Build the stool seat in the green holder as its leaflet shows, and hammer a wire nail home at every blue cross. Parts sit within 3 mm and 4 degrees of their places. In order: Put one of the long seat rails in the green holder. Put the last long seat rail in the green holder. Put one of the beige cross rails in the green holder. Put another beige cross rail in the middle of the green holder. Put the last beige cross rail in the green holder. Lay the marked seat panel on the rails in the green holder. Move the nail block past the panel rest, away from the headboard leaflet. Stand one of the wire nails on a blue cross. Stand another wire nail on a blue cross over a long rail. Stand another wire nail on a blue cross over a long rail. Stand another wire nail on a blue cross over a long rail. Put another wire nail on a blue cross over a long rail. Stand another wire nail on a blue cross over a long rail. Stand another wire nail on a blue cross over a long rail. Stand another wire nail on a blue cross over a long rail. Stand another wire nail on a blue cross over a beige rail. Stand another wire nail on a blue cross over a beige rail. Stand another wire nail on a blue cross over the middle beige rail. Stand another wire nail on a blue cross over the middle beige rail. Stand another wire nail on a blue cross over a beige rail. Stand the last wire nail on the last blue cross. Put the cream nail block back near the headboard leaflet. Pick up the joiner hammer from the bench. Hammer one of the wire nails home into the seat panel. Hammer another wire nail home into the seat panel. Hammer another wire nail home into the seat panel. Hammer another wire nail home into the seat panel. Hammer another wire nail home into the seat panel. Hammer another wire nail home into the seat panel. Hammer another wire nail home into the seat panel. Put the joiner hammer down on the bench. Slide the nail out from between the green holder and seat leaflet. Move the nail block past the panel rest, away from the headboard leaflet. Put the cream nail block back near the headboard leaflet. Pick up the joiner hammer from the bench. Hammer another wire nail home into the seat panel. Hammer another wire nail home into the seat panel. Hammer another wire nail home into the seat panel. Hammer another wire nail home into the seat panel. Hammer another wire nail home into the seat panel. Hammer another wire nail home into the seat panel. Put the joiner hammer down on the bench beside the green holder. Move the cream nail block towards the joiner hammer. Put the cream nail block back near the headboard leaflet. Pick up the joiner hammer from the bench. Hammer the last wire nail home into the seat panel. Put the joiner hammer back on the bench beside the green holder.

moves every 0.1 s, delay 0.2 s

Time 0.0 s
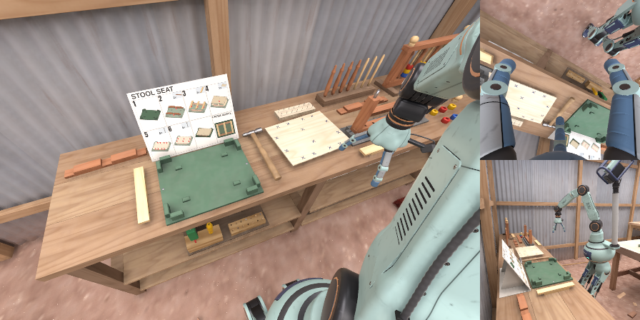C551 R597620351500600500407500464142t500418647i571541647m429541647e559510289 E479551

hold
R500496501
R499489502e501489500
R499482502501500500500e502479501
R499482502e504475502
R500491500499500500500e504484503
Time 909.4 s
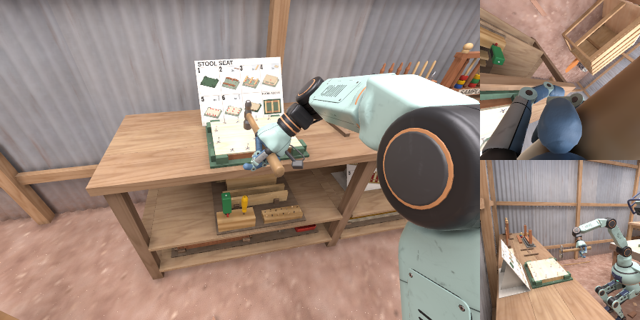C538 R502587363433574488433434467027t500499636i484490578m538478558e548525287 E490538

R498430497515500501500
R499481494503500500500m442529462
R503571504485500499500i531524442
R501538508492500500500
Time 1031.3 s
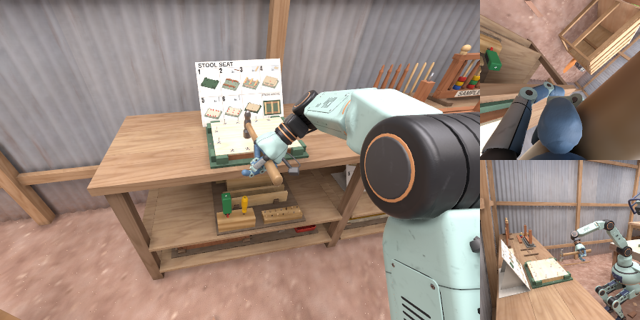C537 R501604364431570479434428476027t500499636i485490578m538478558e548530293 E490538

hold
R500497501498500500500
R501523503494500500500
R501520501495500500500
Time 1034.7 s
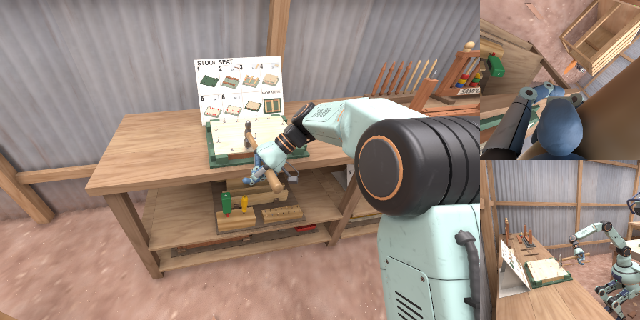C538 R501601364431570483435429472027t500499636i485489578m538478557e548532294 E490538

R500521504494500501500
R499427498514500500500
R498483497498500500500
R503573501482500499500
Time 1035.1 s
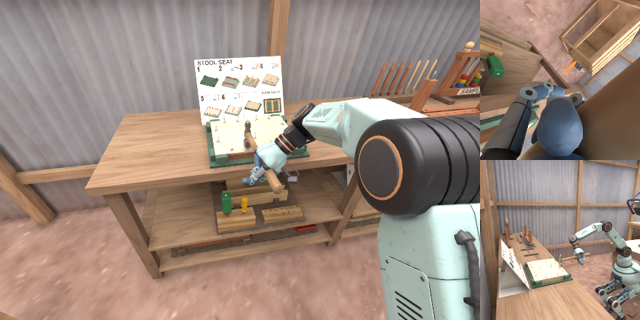C538 R501600364431570483436429471027t500499636i485489578m538478557e548532294 E490538

R500522504494500500500
R498427497514500500500
R498483496498499501500
R503573501482500500500
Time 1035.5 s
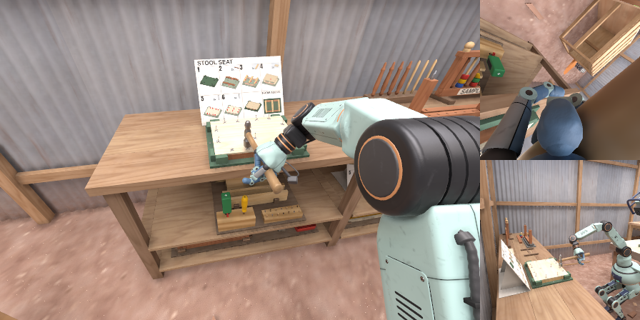C538 R501606364431570481435429473027t500499636i485489578m538478557e548532293 E490538

R501522504494500500500
R499427498514500500500
R498483496498500500500
R503573501482500499500
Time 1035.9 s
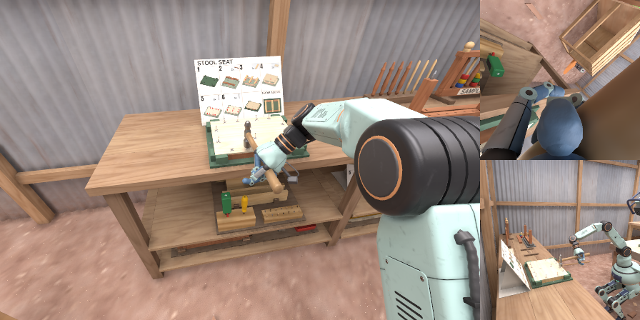C538 R501601364431570483435429471027t500499636i485489578m538478557e548532294 E490538

R500522504494500501500
R499428498514500500500
R498483495498500500500
R503573501482500499500
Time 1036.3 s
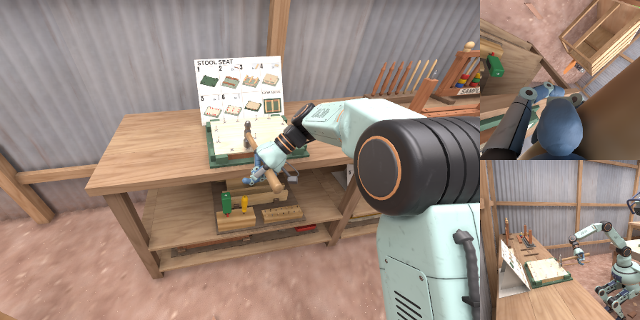C538 R501606364431570481435429473027t500499636i485489578m538478557e548532293 E490538

R500521505494500500500
R499428498514500500500
R498483495498500501500
R503572500482500500500
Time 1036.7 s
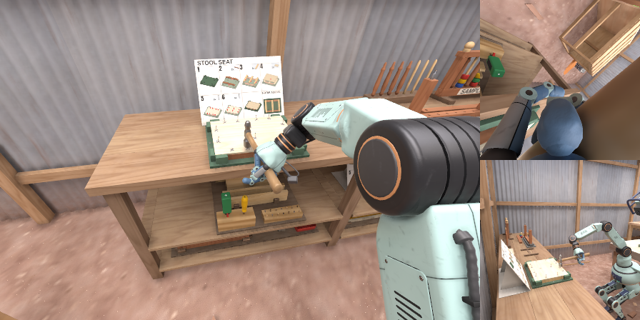C538 R501601364431570483435429472027t500499636i485489578m538478557e548532294 E490538

R500520504494500500500
R499427498514500500500
R498485496498499500500
R503573501483500499500
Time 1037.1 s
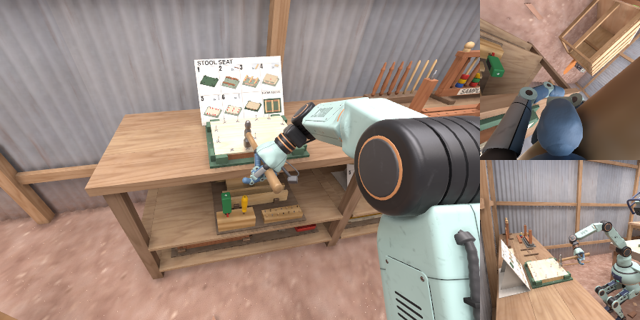C538 R501600364431570483435429472027t500499636i485489578m538478557e548532294 E490538

R500521504494500501500
R499427498514500500500
R498484496498500500500
R503573500482500499500
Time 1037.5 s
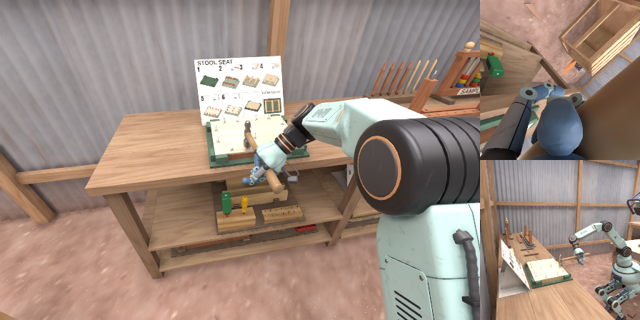C538 R501601364431570482436429471027t500499636i485489578m538478557e548532294 E490538

R501522504494500500500
R499427498514500500500
R498484496498500501500i529525442
R502575501482500500500
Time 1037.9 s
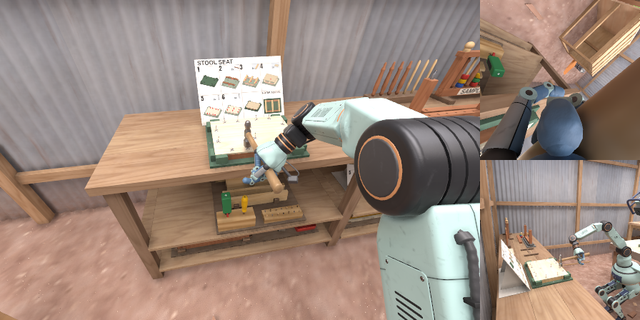C538 R501606364431570481435429473027t500499636i485489578m538478557e548532293 E490538

R501536505491500500500
R499444500510500500500
R497451498
R500496502498500500500
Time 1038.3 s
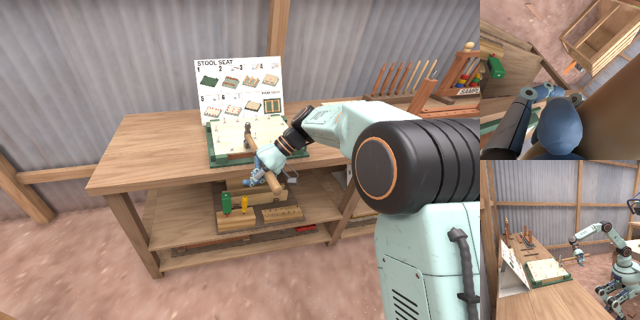C538 R501604364431570481435429473027t500499636i485489578m538478557e548533295 E490538

R501523503494500500500
R501521501496500500500
R501513499498500500500
R501508500499500499500
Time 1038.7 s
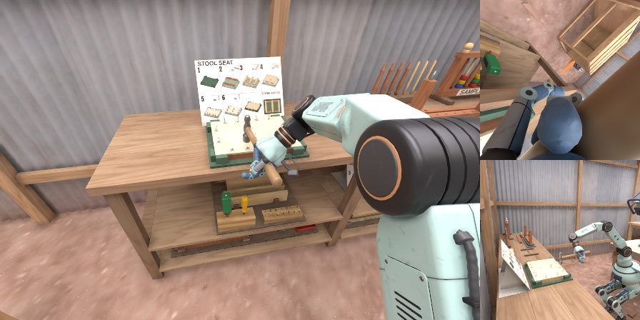C538 R501602365431569479436428475027t500499636i485489578m538478558e548532294 E490538

R501505500
R501504500i530525442
R500502500
hold
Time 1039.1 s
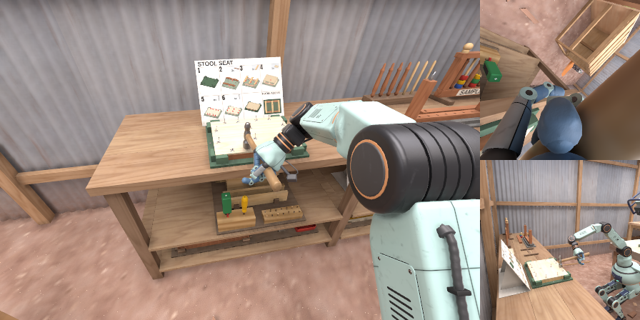C538 R501606365431568476435427478027t500499636i485489578m538478558e548535297 E490538

Rm442529462
hold
Ri530524443
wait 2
R499458498509500500500
R499434495514500501500
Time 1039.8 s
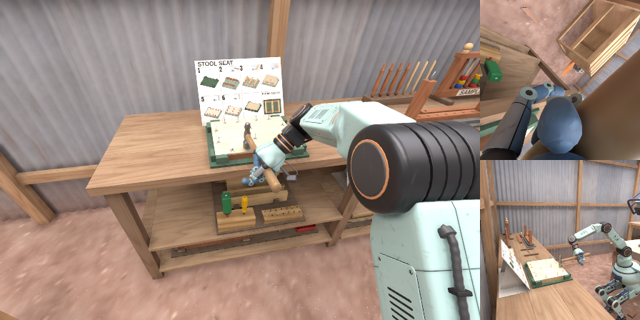C538 R501607365431569477435427477027t500499636i485489578m538478558e548535297 E490538

R501506495500500500500
R503587501484500499500
R500524505496500500500
R499428497514500500500
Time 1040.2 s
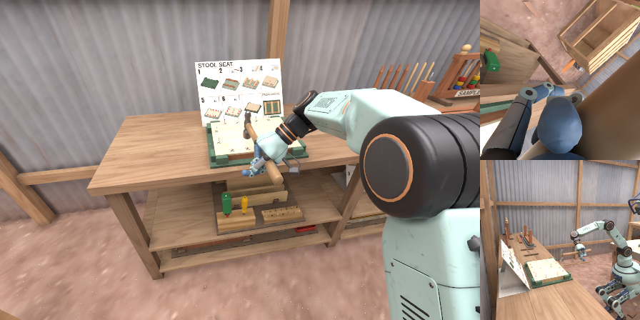C538 R501604364431569478435428476027t500499636i485489578m538478558e548530293 E490538

R498485496498500500500
R503574501482500499500
R500522505494500500500m442528462
R498427498514500500500
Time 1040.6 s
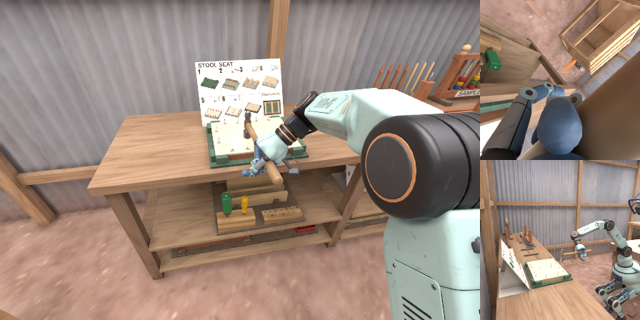C537 R501604364431570479435428475026t500499636i485489578m538478557e548529293 E490538

R498485496498500500500
R503574501482500499500
R500521504494500501500
R499428497513500501500
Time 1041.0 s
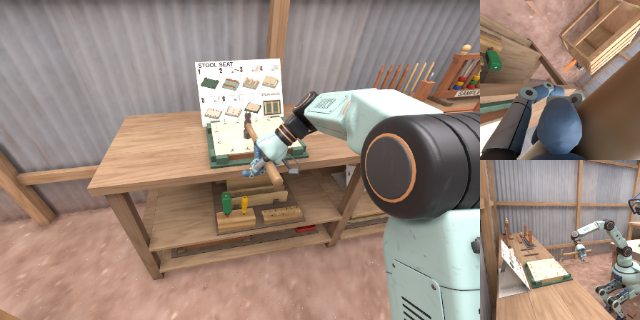C537 R501604364431570480435429475026t500499636i485490578m538478557e548529293 E490538

R498484496498499500500i530524442
R503572501483500499500
R500521504494500500500
R499427497513500500500
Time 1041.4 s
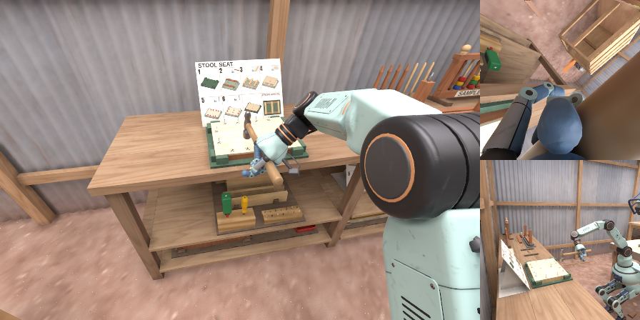C537 R501597365431570483435430471026t500499636i485490578m538478557e548530293 E490538

R498484496498500500500
R503573501483500499500
R500521504494500501500
R498427498513500501500m441528461
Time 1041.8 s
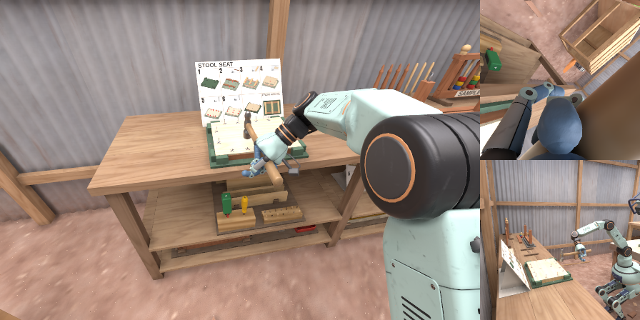C537 R501604364431570479435429475026t500499636i485490578m538478557e548530293 E490538

R498484497498500500500
R503574501483500499500
R501521504494500500500
R499427497513500500500
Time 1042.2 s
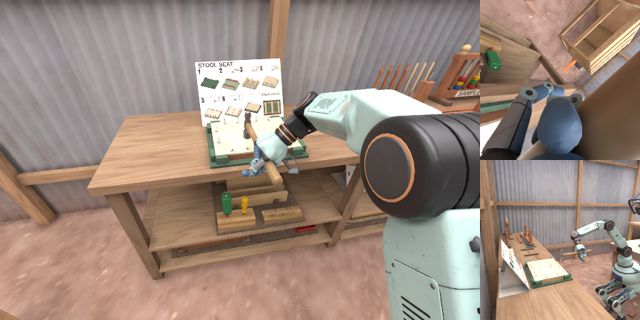C537 R501604364431570479435428475026t500499636i485490578m538478557e548530293 E490538

R498483496498499500500
R502571500483500500500
R500521504494500501500
R499427498513500500500
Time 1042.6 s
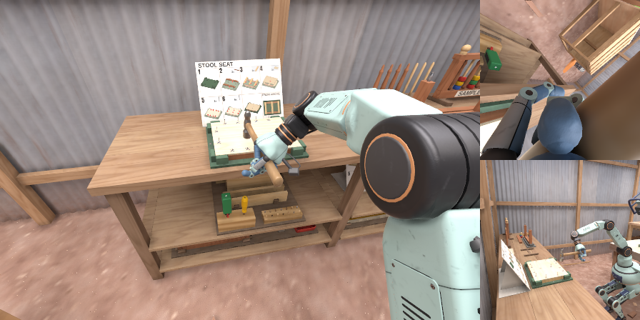C537 R501604364431570479435429475026t500499636i485490578m538478557e548530293 E490538

R499485497498500500500
R503573500482500499500
R500520504494500500500i530524442
R498427498514500500500
